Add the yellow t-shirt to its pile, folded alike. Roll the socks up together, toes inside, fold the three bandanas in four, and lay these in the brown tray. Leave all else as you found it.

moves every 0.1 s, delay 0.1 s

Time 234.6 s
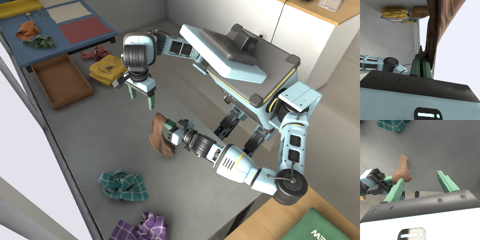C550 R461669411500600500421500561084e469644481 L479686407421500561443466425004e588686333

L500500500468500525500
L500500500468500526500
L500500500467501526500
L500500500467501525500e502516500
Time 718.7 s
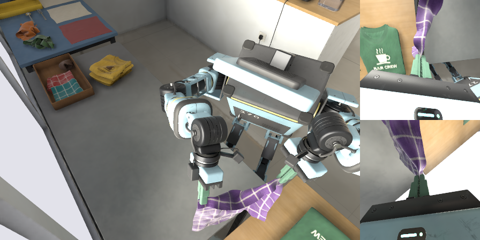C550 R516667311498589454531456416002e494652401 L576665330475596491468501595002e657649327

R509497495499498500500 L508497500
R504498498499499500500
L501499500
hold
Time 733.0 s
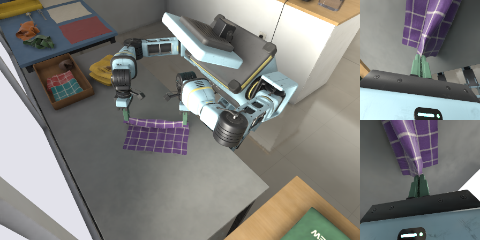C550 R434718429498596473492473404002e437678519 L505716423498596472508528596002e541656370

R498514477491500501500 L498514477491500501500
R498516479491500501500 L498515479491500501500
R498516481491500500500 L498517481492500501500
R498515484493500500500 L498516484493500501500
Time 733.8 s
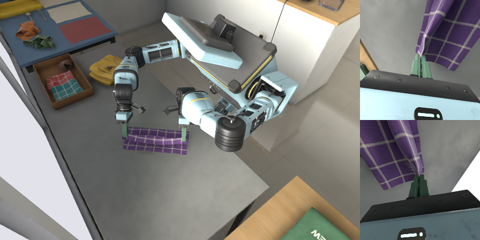C550 R433729415496589454492454412002e438689516 L503728409496589454507546588002e541660368

hold
L500500500
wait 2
R500498502 L500498501
R500496503501500500500 L500496503501500500500
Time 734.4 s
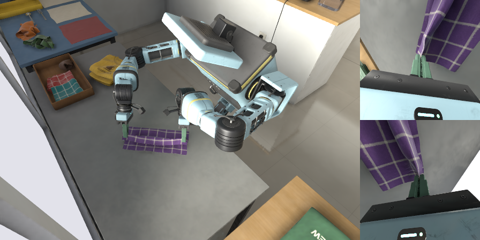C550 R433730414496588453492453412002e438689516 L503728409496588453507547588002e541661368

R500493507502500500500 L501493507502500500500
R501490510503500499500e498489505 L501490510503500500500
R501486515504500499500 L502486514504500500500
R502484518505500500500 L502485518505500499500e499489504
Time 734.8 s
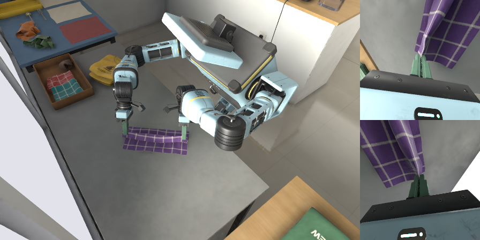C550 R433727417496590456492456411002e437687517 L504725411496589455507545589002e541659369

R502485520506500500500 L502485520506500499500e497492506
R502487521506500499500 L502487521506500499500e496496505
R502489522506500499500 L502489522506500500500e495497506
R502491524506500499500 L502491524506500500500e493498508
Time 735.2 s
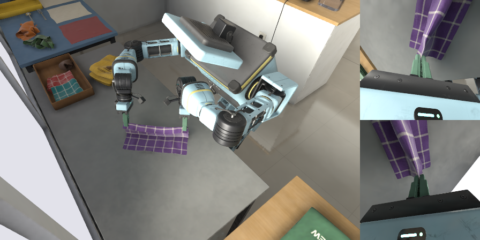C550 R434720425497593463492463408002e436682521 L504719419497593463508537593002e540656371

R502493528507500499500 L503493527506500499500e491498510
R502494531507500499500 L503494531507500499500e490498511
R503495531508500499500 L503494531508500499500
R503495529508500500500 L503495528507500499500
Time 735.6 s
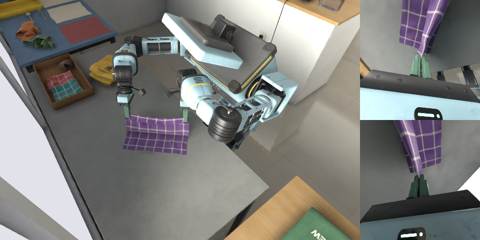C550 R435717437498596472492472404002e436679528 L505715431497596472508528596002e536655375

R502497520507500500500 L502498520506500499500
R500500509504500499500 L501500509505500500500
R499504492500500499500 L499504492501500500500
R499508479496500500500 L498509479496500500500
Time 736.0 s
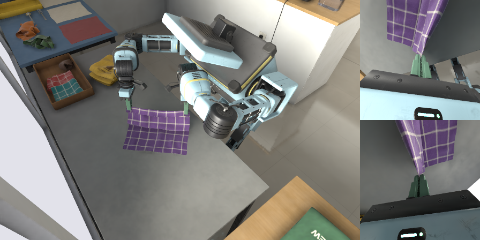C550 R436716446499598480492480402002e436677532 L506714440498598481508519598002e533656378

R498511473493500501500 L497511474493500501500
R497512474491500501500 L497511474491500501500
R498512476490500501500 L498512476490500501500
R498513478490500501500 L498513478490500501500
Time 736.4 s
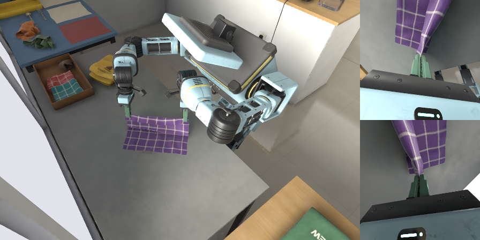C550 R435720436498596472492472404002e436681527 L505718430498596472508528596002e536658374

R498514479492500501500 L498514479492500501500
R498515481493500501500 L498515481493500501500
R499517482494500501500e501509495 L498517483494500501500
R499517485494500500500 L498518485495500501500
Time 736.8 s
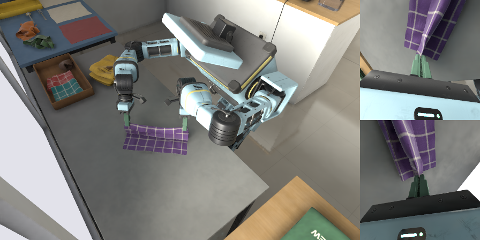C550 R434726427497592461492461408002e436686524 L504724421497592460507540591002e537659373

R499516488495500500500 L499516488496500500500e500505498
R499513490496500500500 L499513491496501500500e499501500
R499509494 L499509494
R500505497499500501500 L500506497499500500500
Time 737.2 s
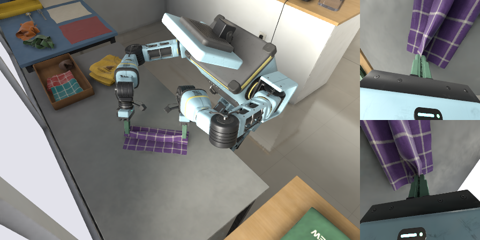C550 R434733421497589454492454411002e437690523 L504731415496589454508546589002e536661373

R500502498 L500503498
hold
hold
hold
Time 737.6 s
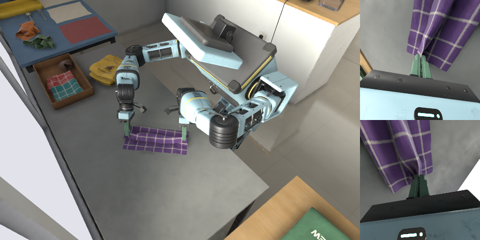C550 R434734420496588453493453412002e437691522 L504733414496588454508547588002e536662372

R500498501 L500497501
R500495501501500499500 L500494501501500500500
R500489502503500499500 L500489502502500500500
R500485504504500500500 L501485503504500500500
R500481506505500500500 L501481506506500499500
